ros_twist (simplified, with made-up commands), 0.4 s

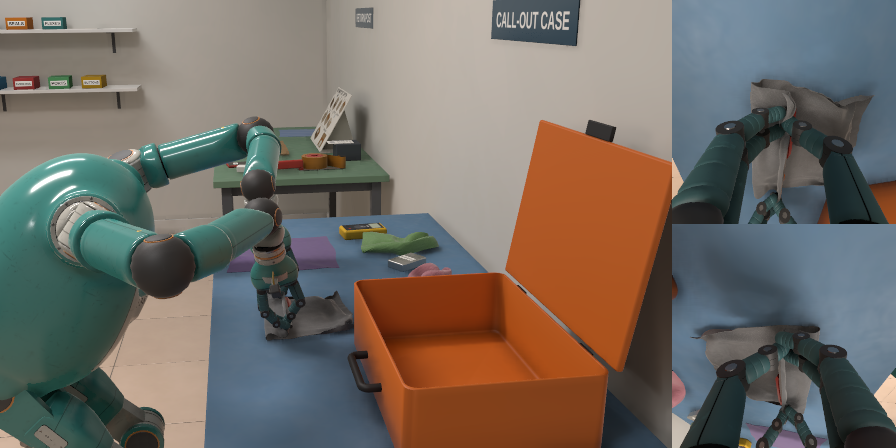R 436 -225 837, 17 19 -97, -99 0 -17, 0, tips 0 -3 144, 12 -1 144, -12 6 146. L 439 -61 843, 17 -1 -99, 99 1 17, 0, tips 0 6 145, 12 -6 147, -12 -6 147. Base. Camera 346 -1591 1419, 13 95 -27, 99 -14 -1

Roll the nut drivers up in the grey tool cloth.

right_twist: {linear: {x: 0.016, y: -0.002, z: 0.009}, angular: {x: 0.00, y: 0.00, z: 0.00}}
right_gripper: {position: 0.035}
right_thumb: {thumb_x: 0.000, thumb_y: -0.046, thumb_z: 0.006}
right_index: {index_x: 0.000, index_y: 0.046, index_z: 0.004}
right_middle: {middle_x: 0.000, middle_y: 0.046, middle_z: 0.006}
left_twist: {linear: {x: 0.015, y: 0.000, z: 0.007}, angular: {x: 0.00, y: 0.00, z: 0.00}}
left_gripper: {position: 0.032}
left_thumb: {thumb_x: 0.000, thumb_y: 0.043, thumb_z: 0.005}
left_index: {index_x: 0.000, index_y: -0.037, index_z: 0.003}
left_middle: {middle_x: 0.000, middle_y: -0.037, middle_z: 0.003}
cmd_vel: {linear: {x: 0.000, y: 0.000}, angular: {z: 0.000}}
